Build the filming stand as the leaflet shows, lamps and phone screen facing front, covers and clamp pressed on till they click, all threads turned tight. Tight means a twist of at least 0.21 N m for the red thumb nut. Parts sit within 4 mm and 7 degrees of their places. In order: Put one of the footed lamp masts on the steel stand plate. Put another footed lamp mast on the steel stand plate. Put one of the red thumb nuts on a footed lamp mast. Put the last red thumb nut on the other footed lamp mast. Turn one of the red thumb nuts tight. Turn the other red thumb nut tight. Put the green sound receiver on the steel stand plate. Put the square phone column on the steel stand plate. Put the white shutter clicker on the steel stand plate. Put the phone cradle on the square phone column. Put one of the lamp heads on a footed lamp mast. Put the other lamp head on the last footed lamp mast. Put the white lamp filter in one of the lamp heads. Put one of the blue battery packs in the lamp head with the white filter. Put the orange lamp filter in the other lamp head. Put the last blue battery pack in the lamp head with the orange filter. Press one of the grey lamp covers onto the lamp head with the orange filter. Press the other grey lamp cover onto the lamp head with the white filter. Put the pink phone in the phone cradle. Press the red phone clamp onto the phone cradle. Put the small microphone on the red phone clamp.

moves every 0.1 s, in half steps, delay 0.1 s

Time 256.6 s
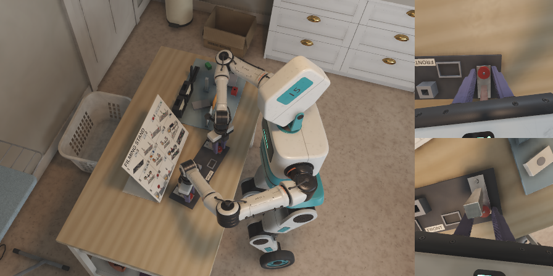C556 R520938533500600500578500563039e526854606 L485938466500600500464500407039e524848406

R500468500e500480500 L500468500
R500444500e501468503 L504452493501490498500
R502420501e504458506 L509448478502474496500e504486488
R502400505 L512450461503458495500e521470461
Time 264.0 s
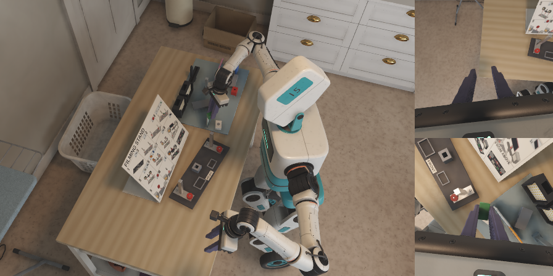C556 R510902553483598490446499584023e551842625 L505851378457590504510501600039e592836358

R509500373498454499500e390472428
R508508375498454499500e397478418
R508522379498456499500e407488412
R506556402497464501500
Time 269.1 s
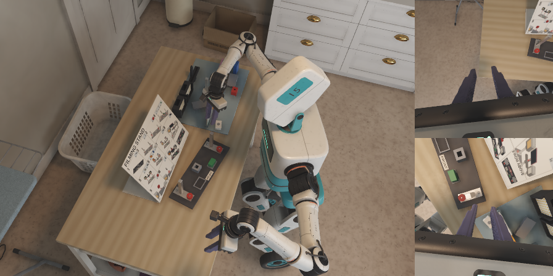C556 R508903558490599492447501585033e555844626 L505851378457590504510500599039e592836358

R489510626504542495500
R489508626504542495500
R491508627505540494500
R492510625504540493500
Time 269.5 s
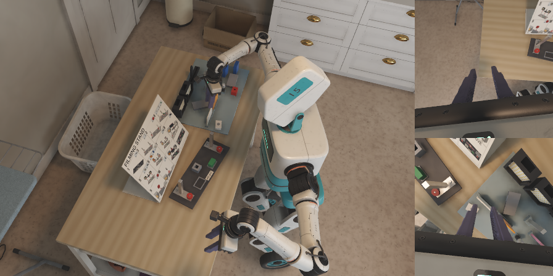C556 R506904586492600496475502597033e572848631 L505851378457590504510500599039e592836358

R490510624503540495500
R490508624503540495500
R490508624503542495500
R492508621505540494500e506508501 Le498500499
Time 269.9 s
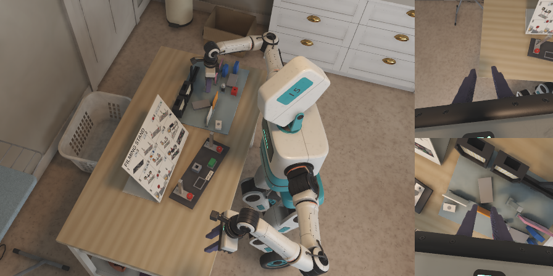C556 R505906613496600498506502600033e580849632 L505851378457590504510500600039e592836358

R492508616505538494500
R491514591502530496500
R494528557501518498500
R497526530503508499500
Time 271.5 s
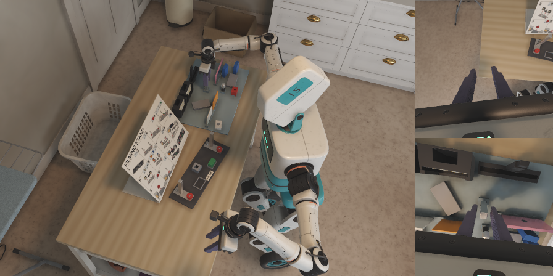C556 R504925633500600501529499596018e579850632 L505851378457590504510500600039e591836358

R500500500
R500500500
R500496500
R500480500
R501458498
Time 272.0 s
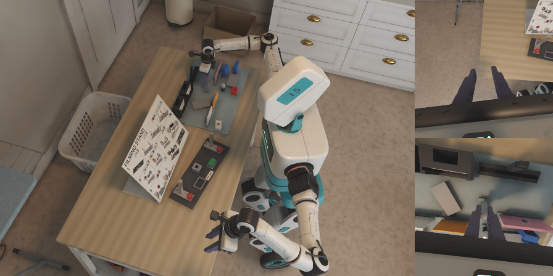C556 R504924633500600501529499596015e579850632 L505851378457590504510500600039e591836358

R501440489500498500500
R497434474500492500500
R494456435501480498500
R492484394501468498500
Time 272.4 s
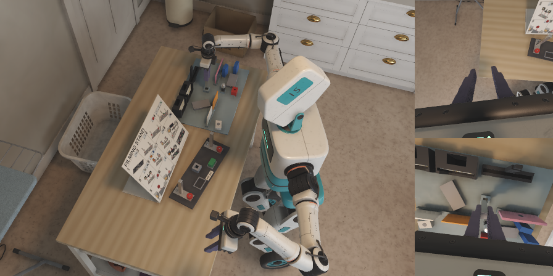C556 R503912629499600501525499597015e578849632 L505851378457590504510501600039e591836358

R491500378500462500500
R490502375498462499500
R492502376496462498500
R492500376496462498500
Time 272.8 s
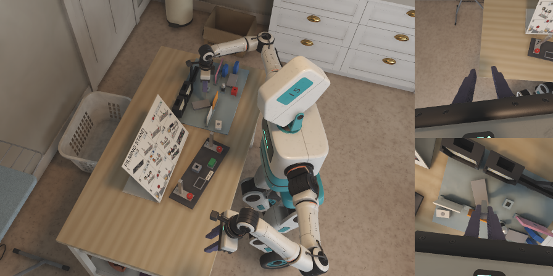C556 R501911602500600502497498600015e568848631 L505851378457590504510501600039e591836358

R492500376498462499500e430482479 Le500502500
R492502376498462499500
R489500377497462501500
R492502376498462499500
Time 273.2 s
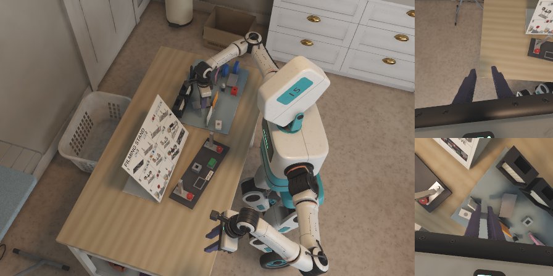C556 R499912575500600501468499595015e551844625 L505851378457590504510501600039e591836358

R492500376498462499500
R492500376497462501500e412484434
R491500378497462501500e416480425
R491502378499462502500
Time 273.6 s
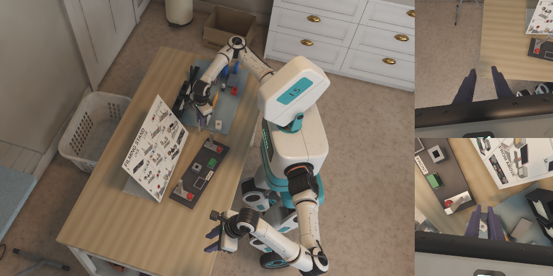C556 R496912547500600501442499581015e530841610 L505851378457590504510501600039e591836358

R490500375500462500500
R490500375498462499500
R492500380497464501500
R493504392497466501500
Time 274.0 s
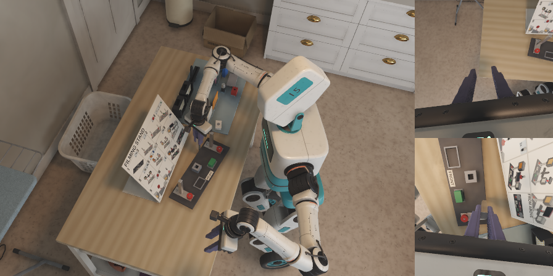C556 R494912520501600501421500561015e514840588 L505851378457590504510501600039e591836358

R494514421497476501500e474500431
R497526456497486501500e486504460
R497518483e495508484
hold
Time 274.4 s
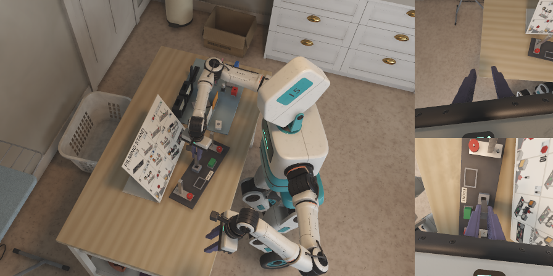C556 R493916505500600500412500547015e510841578 L505851378457590504510500600039e591836358

R499500502500500500500
hold
hold
R497500501
R498502499
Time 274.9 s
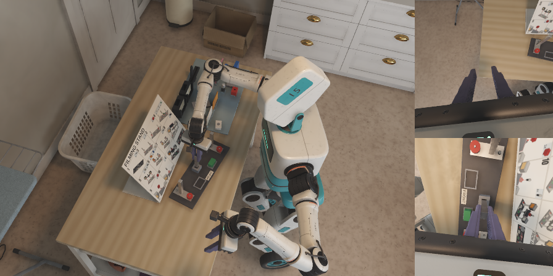C556 R493916505500600500412500547015e510841578 L505851378457590504510500600039e591836358

R498506499
R500510500
R500512500
R500512500
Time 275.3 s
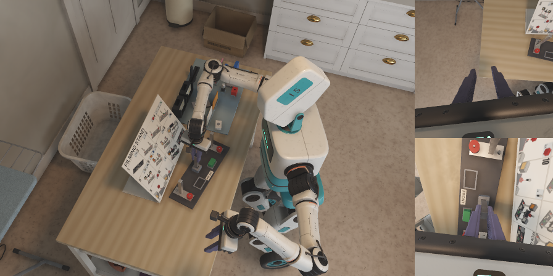C556 R492918505500600500412500547015e510842577 L505851378457590504510500600039e591836358

R500510500
R500512500
R500512500
R500510500
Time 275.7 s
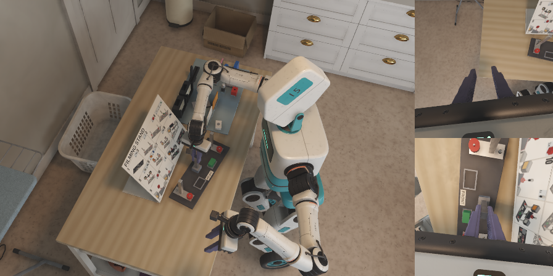C556 R492920505500600500412500547015e510844577 L505851378457590504510500600039e591836358

R500510500
R500510500
R500512500
R500512500
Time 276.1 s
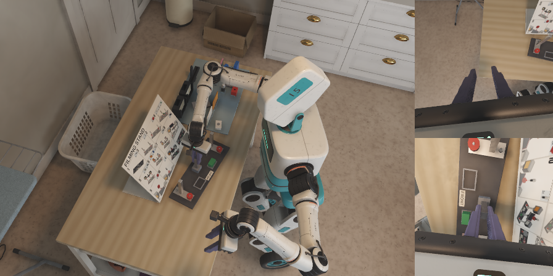C556 R492923505500600500412500547015e510845577 L505851378457590504510500600039e591836358

R500510500
R500506500
hold
hold
R500502500500500500513
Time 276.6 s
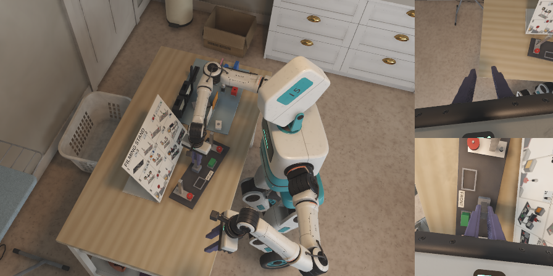C556 R492924505500600500412500547015e509845577 L505851378457590504510500600039e591836358

hold
hold
hold
R500502500
hold
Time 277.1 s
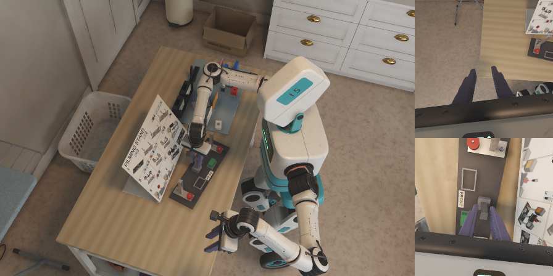C556 R492925505500600500412500547028e509846577 L505851378457590504510500600039e591836358

R500492500
R500472500
R500454500
R500446500
R505446513500498500500
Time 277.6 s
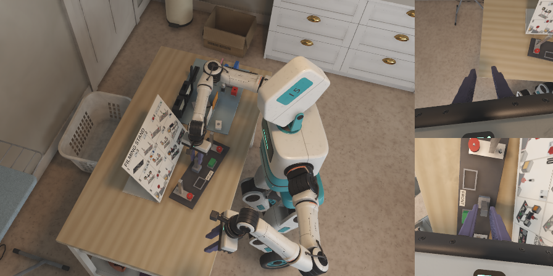C556 R492918505500600500412500547028e510842578 L505851378457590504510500600039e591836358

R518450549497492501500
R530452579493484501516
R538454599492480503500
R543464608492480503500
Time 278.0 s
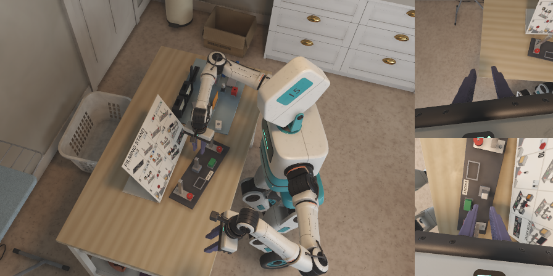C556 R497906517498600496408500540028e519838596 L505851378457590504510500599039e591836358

R545480613493480501500
R545504613491478500500e609518614
R544532611491478500500
R543554603493480501500
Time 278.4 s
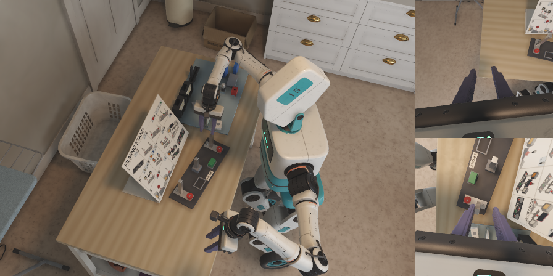C556 R507904542497599489403500525044e543843620 L505851378457590504510500599039e591836358

R540570595494482499500
R536578589494484499500
R534578586496484500500
R530572575496486500500
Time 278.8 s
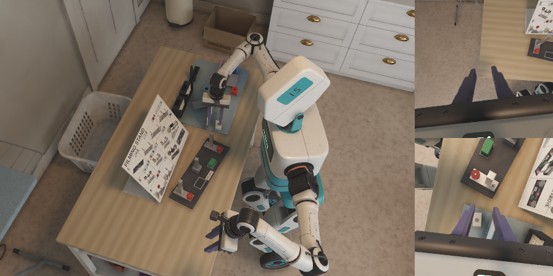C556 R516920562498598482401500511044e570849631 L505851378457590504510500599039e591836358

R520562550497490501500
R508544524
R503522508500498500500
hold
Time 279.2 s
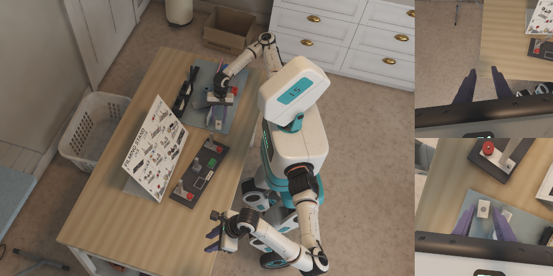C556 R520932571499598480400500505044e577849632 L505851378457590504510500600039e591836358

hold
hold
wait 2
R499498497
hold
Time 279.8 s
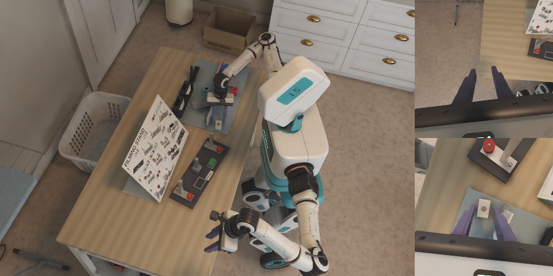C556 R520932571499598480400500505044e577849632 L505851378457590504510500600039e591836358

hold
hold
R499516502500502500500
R499532502
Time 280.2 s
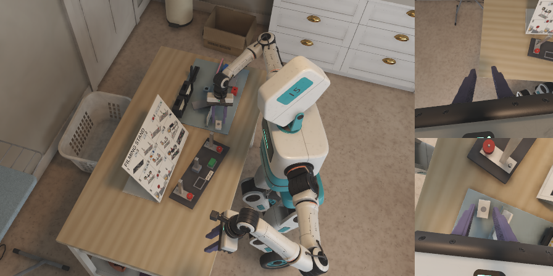C556 R520933571499598480400500505044e576850632 L505851378457590504510500600039e591836358

R499536502
R500530500500500500460
R500516500500500500460
R500504500499500502460
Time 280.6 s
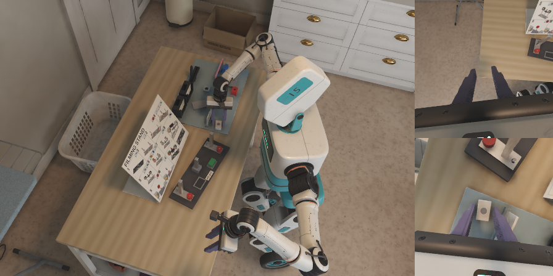C556 R520939571499598480400500506044e574850632 L505851378457590504510500600039e591836358

R500500500
hold
R500500500501500498468
R500496500
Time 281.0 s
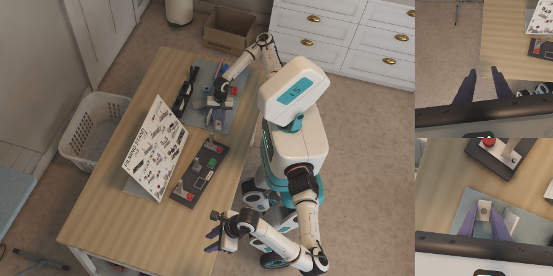C556 R520939571499598480400500506031e575850632 L505851378457590504510500600039e591836358

R500472500
R500442500
R500412500
R498390495500502500500
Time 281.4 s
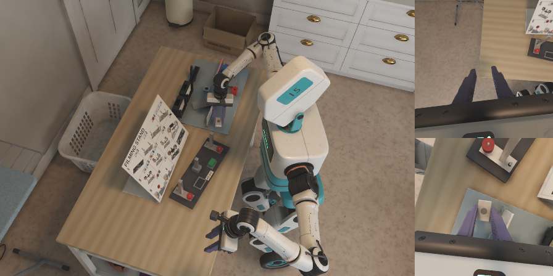C556 R520927572498598480400500506031e578849632 L505851378457590504510500600039e591836358

R495384473500504500500
R489394450498506499500
R480424419499510497500
R472452393501516498500e378478467
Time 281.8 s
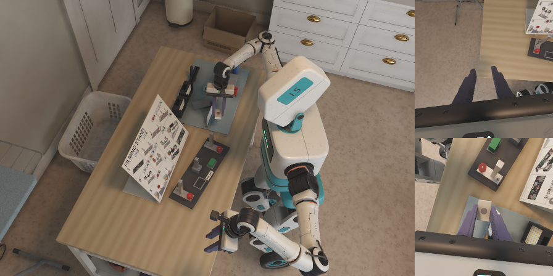C556 R517905561497598480401500511031e568848630 L505851378457590504510501600039e591836358

R469472378500518500500e367470453
R468484375497516501500e372468435
R470496376498516499500e378472422
R470504376497518501500
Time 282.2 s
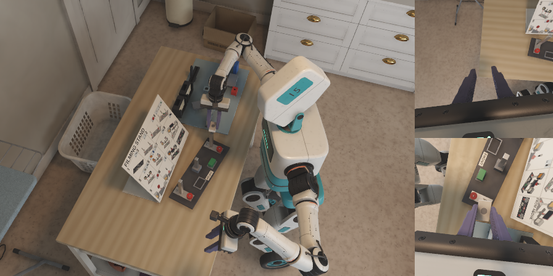C556 R510901535496598482403500524031e538841617 L505851378457590504510501600039e591836358

R468514375497518501500
R469520378497518501500
R469528378497518501500
R470538380499516502500
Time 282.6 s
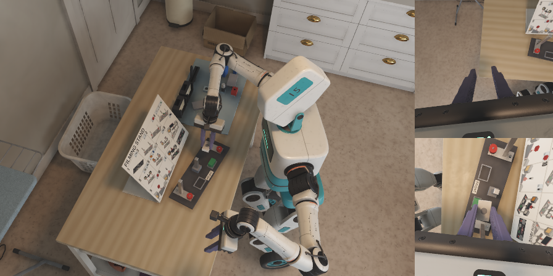C556 R503905508493598483407500537031e518839594 L505851378457590504510501600039e591836358

R472554388499516502500e449514390
R475572401496514503500
R482592429496510503500
R487604458497506501500
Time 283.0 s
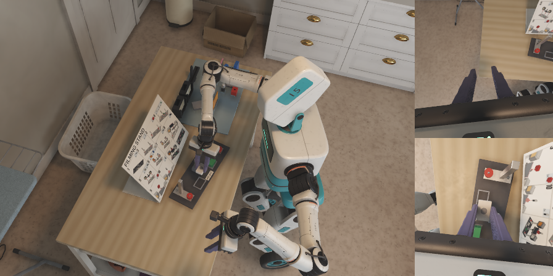C556 R497920487491598484411500546031e508845573 L505851378457590504510501600039e591836358

R494590481
R498566495
R500536500
hold
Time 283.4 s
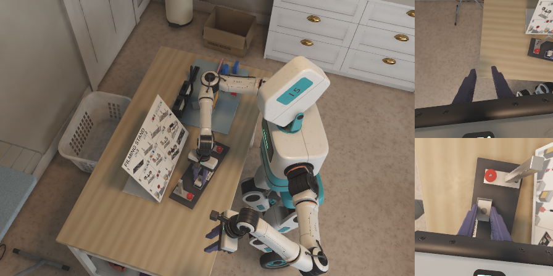C556 R496935485491598483412500547031e508853570 L505851378457590504510501600039e591836358

hold
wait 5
R502502501
R502504501500502500500
R500506500
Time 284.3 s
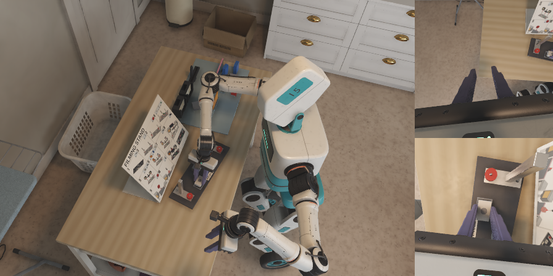C556 R496935485491598483412500547031e508854570 L505851378457590504510500600039e591836358

R501508498
R500510500
R500512500
R500512500
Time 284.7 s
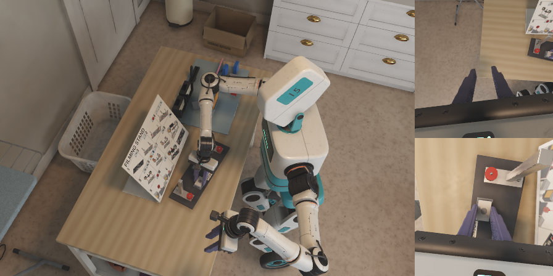C556 R496937485491598483412500548031e508855570 L505851378457590504510500600039e591836358

R500510500
R500508500
hold
R500500500
R500500500500500500500
hold
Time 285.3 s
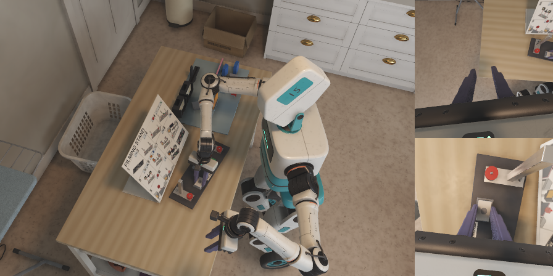C556 R496938485490598483412500548031e508856570 L505851378457590504510500600039e591836358

hold
hold
hold
R500500500500500500513
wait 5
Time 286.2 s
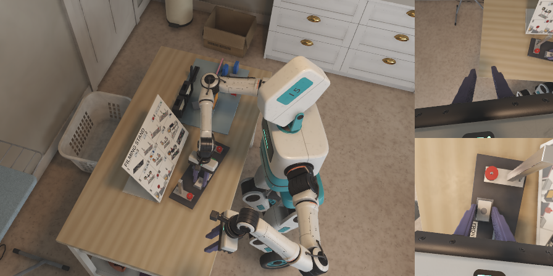C556 R497938485491598483412500548044e508856570 L505851378457590504510500600039e591836358

hold
R500486500
R500464500
R499436502
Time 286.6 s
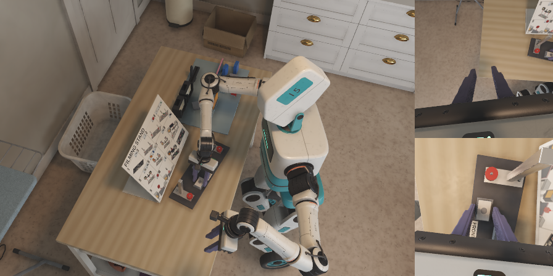C556 R496935485490598483412500548044e508854570 L505851378457590504510500600039e591836358

R502412501500500500497
R501394507500502500497
R497388519501504498497
R494404548501510498500
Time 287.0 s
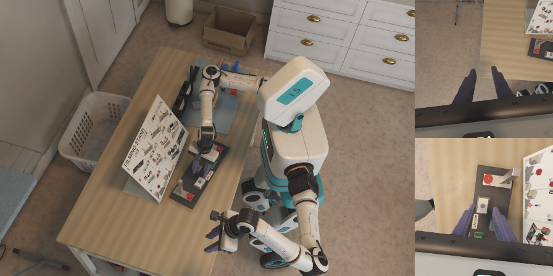C556 R496913487490598482413500549041e509843574 L505851378457590504510500600039e591836358

R492434585504520497500
R487468612504526495500e535480591
R487492623504528495500e544496600
R486504624504528495500e553502597
